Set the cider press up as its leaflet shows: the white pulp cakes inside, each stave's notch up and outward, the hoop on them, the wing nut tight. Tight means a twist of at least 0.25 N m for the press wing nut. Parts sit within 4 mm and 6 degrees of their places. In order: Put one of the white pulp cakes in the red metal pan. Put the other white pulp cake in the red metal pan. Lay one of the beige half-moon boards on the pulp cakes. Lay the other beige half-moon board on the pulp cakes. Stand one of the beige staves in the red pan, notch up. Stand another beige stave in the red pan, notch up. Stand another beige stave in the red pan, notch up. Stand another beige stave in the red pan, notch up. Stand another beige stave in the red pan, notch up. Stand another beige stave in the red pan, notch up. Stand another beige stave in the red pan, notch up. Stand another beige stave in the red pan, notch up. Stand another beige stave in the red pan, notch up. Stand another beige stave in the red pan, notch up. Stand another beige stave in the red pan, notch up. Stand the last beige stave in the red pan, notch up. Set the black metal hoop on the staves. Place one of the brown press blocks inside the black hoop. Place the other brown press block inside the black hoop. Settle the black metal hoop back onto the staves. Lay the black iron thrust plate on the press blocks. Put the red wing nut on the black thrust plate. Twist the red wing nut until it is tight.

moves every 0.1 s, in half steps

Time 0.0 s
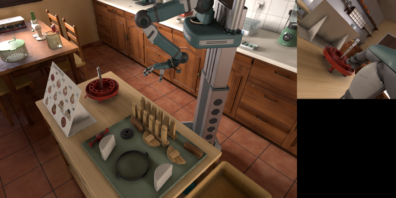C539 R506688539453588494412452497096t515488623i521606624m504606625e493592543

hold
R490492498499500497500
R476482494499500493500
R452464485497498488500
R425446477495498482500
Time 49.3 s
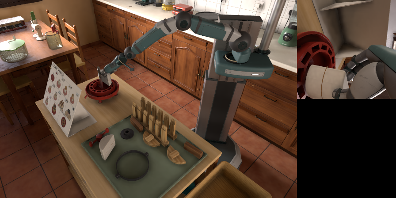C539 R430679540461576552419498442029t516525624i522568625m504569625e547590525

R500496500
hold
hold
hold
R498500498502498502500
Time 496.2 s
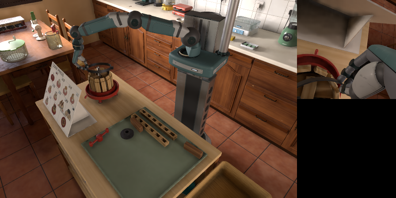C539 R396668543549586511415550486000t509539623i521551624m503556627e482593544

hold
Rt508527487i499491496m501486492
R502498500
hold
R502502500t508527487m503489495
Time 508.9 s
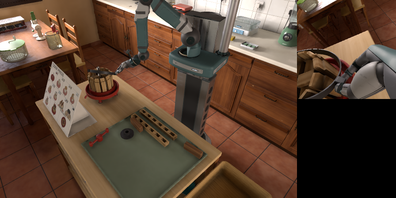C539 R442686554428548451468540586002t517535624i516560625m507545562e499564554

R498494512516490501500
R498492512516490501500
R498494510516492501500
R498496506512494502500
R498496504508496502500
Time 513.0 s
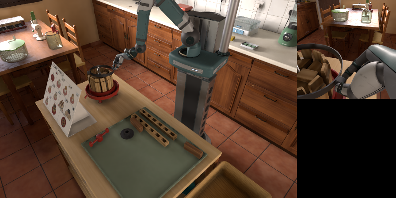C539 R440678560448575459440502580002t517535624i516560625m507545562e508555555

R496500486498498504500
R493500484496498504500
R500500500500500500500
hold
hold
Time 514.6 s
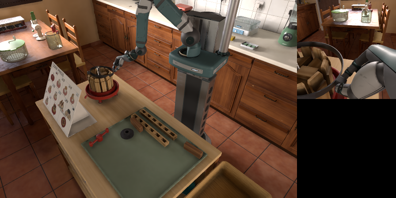C539 R440682559446573459441501580003t516535624i516560625m507545562e505558556

R498504494
R498502492498500502500
R496498490
R496494488498498502500
R494492486498498504500
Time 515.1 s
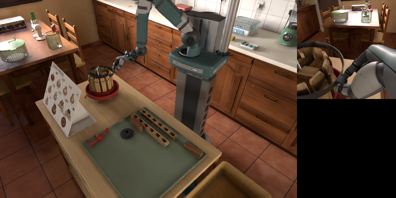C539 R440681558444572458441501581003t515536624i516561625m507545562e504559555

R500502498500500500500
R498506500
R498504496500498500500
R498498496
hold
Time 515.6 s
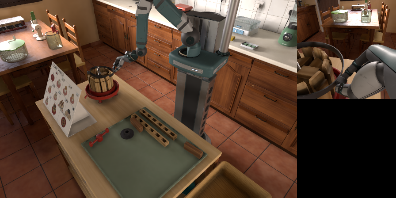C539 R440682558444572458441501581003t515535624i516560625m507545562e503559555

hold
R498500496
R498500496498500502500
R498498498
R498494500498502502500
R500490500496502502500
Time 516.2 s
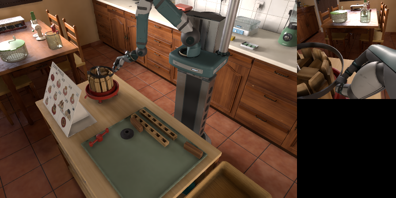C539 R440681559443571458442502582003t515535624i516560625m507545562e503559556

R500490500496502500500
R500490500496502498500
R500488498496500496500
R500488498498500496500
R498488496498498496500
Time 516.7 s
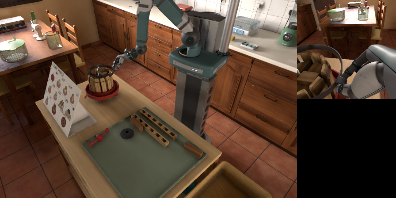C539 R440679559443570457444505583003t515535624i517560625m507545562e506556555

R498488496498498494500
R500488496498498494500
R498488498498498496500
R498488498498498496500
R500488496498498494500
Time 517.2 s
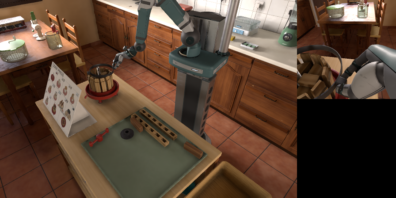C539 R440676559447573457445509583003t514535624i517560625m507545562e511553554

R500490496t502526488
R500494496500498496500
hold
hold
R500496496498500498500
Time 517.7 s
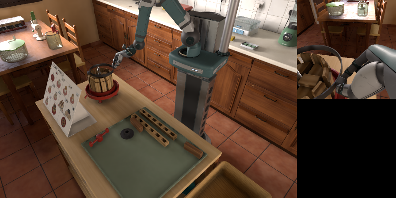C539 R440675559449574456445511583003t514535624i517560625m507545562e513551554

R498494496496502496500
R498492496494502492500
R498492496494502490500t503526489
R500494498496502492500
R500494498496500494500
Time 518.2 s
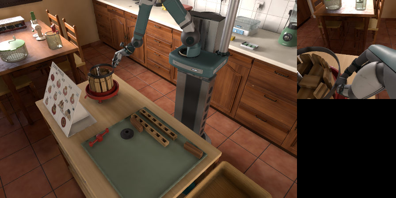C539 R440673559453575454448518584002t513535623i517560625m507545562e515549553

R500496498498500496500t506526489
hold
hold
hold
R500500494
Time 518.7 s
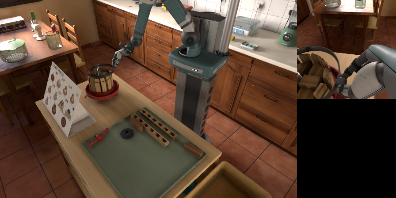C539 R440673559454576454449519584002t513535624i517559625m507545562e516549553

R498502492498500502500t507527489i504474488
R496504492498500504500
R496506490498500504500
R496506490498500504500
R494504492498500506500
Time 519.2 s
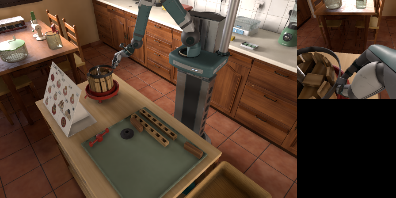C539 R439674557451574453448519583003t513535624i516559625m507545562e514550553

R494504492
R492504492498500504500t508528488
hold
hold
R498500500500500500500
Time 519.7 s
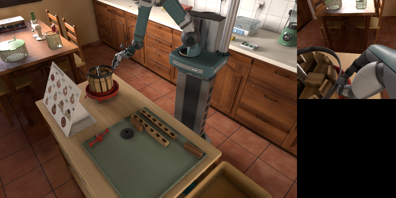C539 R439675556450572453448519583003t513534624i516559625m507545562e512551553

hold
hold
Rt509528488i505476489
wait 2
R498498500500500504500
R498496500500500508500
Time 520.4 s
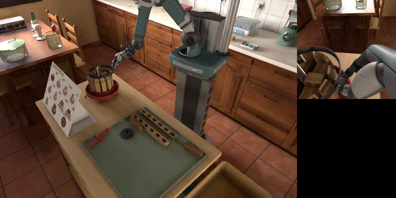C539 R439675556449572453448518584003t514534624i516559625m507545562e512551553

R498494500502500510500
R500494500502500512500
R500494500502500514500
R500492500502500514500
R500492500502500514500
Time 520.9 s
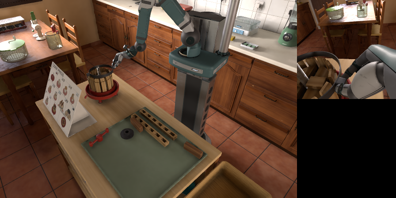C539 R439673557442567455446510584003t515535624i516559625m507545562e511553553

R500492500502498514500
R500492500504498514500
R500492500504498512500
R500494500502500510500
R500494500500500510500
